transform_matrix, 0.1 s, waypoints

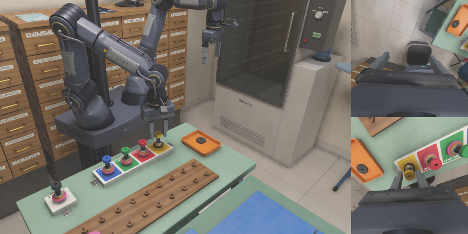R 439 -180 76, 0 0 -100, -58 -81 0, 38. L 443 213 259, 0 0 -100, 0 -100 0, 110. Base. Camera 928 -832 624, -46 73 -50, 84 54 1
right matrix: 0.814 -0.580 -0.001 0.439 -0.580 -0.814 0.000 -0.180 -0.001 0.000 -1.000 0.076; gripper: 0.038
left matrix: 1.000 0.000 -0.002 0.443 0.000 -1.000 0.001 0.213 -0.002 -0.001 -1.000 0.259; gripper: 0.110
base: 0.000 0.000 0.000

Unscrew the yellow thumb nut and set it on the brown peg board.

right matrix: 0.070 -0.998 -0.002 0.438 -0.998 -0.070 0.001 -0.179 -0.002 0.002 -1.000 0.075
left matrix: 1.000 0.000 -0.001 0.443 0.000 -1.000 0.001 0.214 -0.001 -0.001 -1.000 0.259
base: 0.001 0.000 0.000
